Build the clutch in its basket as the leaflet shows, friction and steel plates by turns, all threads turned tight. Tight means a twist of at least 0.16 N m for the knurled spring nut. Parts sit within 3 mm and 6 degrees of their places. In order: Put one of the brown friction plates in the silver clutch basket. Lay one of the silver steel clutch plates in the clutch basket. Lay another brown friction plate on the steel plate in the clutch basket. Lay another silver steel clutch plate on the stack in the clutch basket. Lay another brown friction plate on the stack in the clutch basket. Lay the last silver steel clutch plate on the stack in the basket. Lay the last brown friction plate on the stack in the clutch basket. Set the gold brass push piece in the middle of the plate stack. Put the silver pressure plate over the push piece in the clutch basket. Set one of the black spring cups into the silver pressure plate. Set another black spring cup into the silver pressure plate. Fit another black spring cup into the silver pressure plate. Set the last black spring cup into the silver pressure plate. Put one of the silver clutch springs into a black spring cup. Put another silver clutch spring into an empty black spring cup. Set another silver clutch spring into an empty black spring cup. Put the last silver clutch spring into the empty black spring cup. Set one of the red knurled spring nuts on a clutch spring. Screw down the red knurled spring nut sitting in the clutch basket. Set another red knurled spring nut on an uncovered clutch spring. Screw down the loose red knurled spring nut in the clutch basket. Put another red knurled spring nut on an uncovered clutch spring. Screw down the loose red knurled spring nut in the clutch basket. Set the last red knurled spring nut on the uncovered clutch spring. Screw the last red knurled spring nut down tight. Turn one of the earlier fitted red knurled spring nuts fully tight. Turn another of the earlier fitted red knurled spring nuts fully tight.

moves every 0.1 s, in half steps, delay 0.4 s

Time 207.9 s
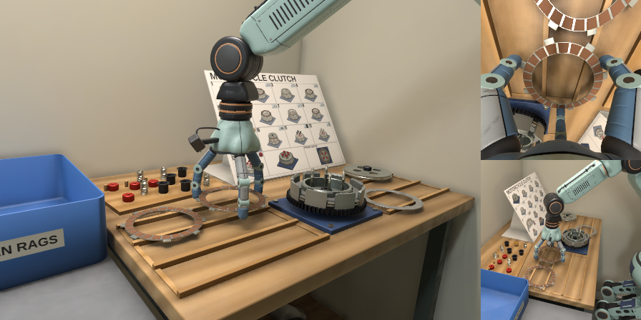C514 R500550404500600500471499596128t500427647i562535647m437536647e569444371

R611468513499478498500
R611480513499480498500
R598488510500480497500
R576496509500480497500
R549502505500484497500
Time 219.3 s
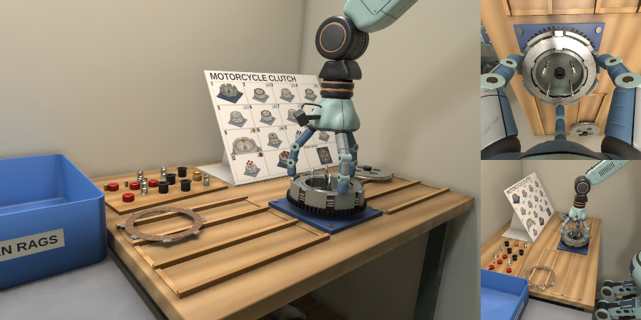C514 R545543410500600500489500599129t500425647i563534647m438534647e596429365

Ri500502499
Rt500500499
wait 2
R499480498t500494500i505503500m495503499
R490462495502498499500
R464454486t500496500i504503500
R436458478500496500500
R412472468499496498500
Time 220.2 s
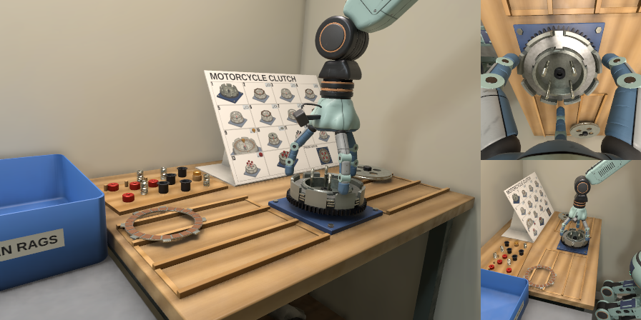C514 R545542410500600500489500599139t500422646i567538646m433538647e597428364

R395488461499494498500
R388504459500494500500
R388514459500494503500
R391520459500494503500
R391524459498494501500
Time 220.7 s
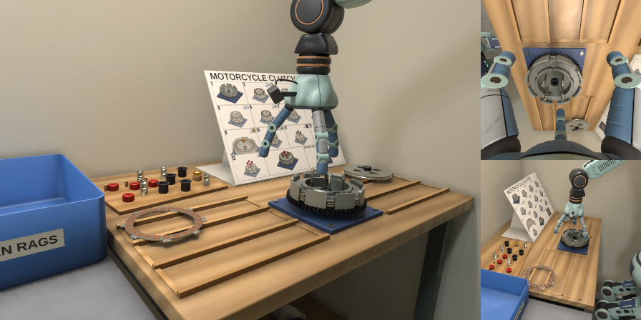C514 R527533404501600500485500599142t500418646i571541646m429540646e591430363

R390528460498494501500
R391532459501494502500
R391536459501494502500
R399536462500494503500
R420532471
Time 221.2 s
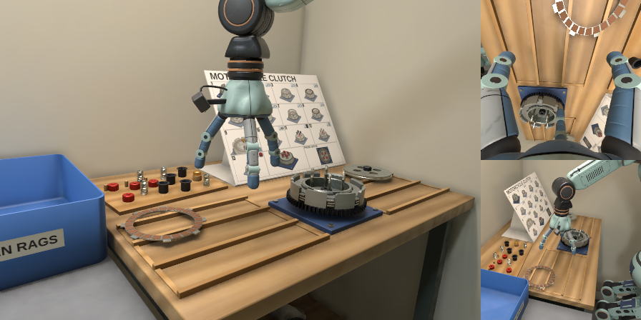C514 R497538393501600500480500598142t500418646i571541646m429540646e570441366

R446524480500496503500
R468516488
R482512494
hold
R498502501500498500500
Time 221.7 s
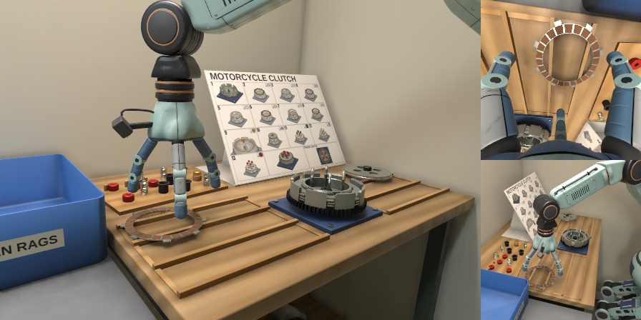C514 R473546384501600500475500597142t500418646i571541646m429540646e552456364

hold
hold
R498514501
R497530503498502501500
R498540501
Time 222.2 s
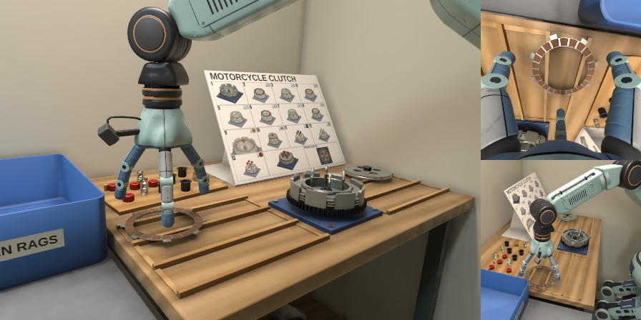C514 R471548383501600500474500597142t500418646i571541646m429540646e550458363

R500542500
R500532500
R500518500
R500508500
hold
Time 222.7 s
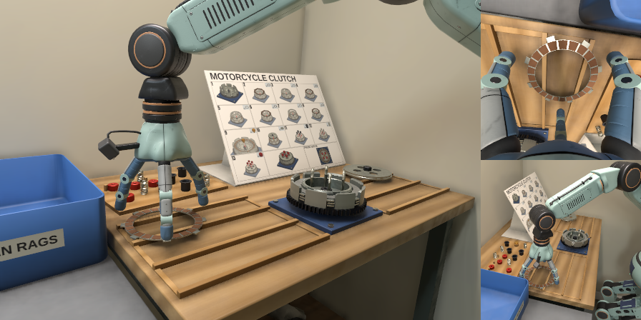C514 R471555383500600500475500597142t500418646i571541646m429540646e548461364

hold
R500500500
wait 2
Rt500513500i489494500m512494500
hold
Rt500511500i490494500m511494500
R500498500t500502500i500500501m500499500
Rt500500502i495497503m505496503
